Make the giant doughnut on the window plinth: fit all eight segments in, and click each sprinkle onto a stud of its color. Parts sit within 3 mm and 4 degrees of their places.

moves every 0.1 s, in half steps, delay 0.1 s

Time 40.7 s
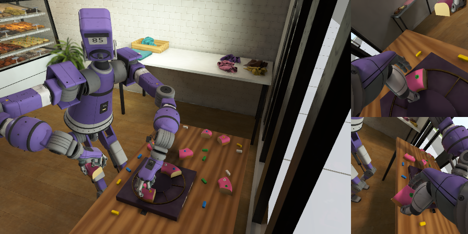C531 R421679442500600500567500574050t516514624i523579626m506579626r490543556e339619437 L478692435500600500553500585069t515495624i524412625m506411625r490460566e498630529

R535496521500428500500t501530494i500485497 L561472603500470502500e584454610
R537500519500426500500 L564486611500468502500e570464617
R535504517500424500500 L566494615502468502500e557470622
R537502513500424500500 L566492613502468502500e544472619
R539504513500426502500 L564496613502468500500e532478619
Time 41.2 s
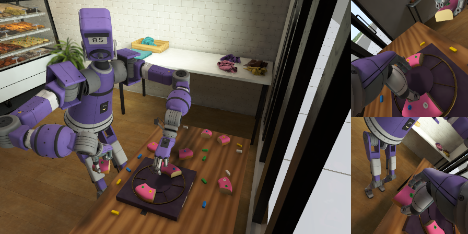C531 R431678447500600501508499600050t515513624i524578625m506579625r490543556e362630428 L494686462500600500528500596069t515495624i524412625m506411625r490460566e515621559

R543502509498426500500 L564492611500468500500e520480618
R547504509498426500500 L566494613502468500500
R553506510498426500500e610500500 L568492613502468500500
R559506512500426500500e612478504 L566494613502468500500
R563504515500428500500e612462510 L566494615502468500500
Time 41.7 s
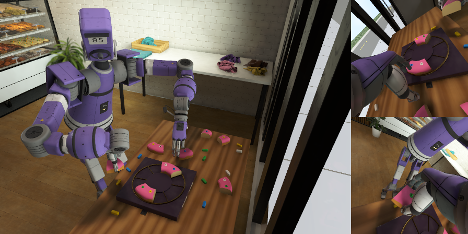C531 R443680449500600500444500583050t515513625i524578625m506579625r490543556e391632427 L511685491501600499499501600069t515495624i524412625m506411625r490460566e517617591

R567502517500432500500e611454518 L566494613500468500500
R571504519498434500500e608452528 L566494611500468500500
R575504523498436498500e608450538 L566492611502470500500
R578504528500438498500e607450550 L568492615502468500500
R574506531500444500500e598458557 L564494611502468502500
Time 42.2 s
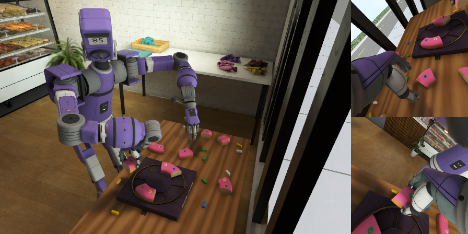C531 R461681455500600500407500536050t515513625i524578625m506579625r490543556e419620436 L528683521500600500471500596069t515495624i524412625m506411625r490460566e508617618

R570506533500448498500e590462561 L564494609500468500500
R562508532500456498500e570480555 L561498603500470500500
R552506528498464498500e555492548 L554500592500474500500
R540508525498472500500 L545502573502480500500
R529508518500482500500 L530506550502486500500
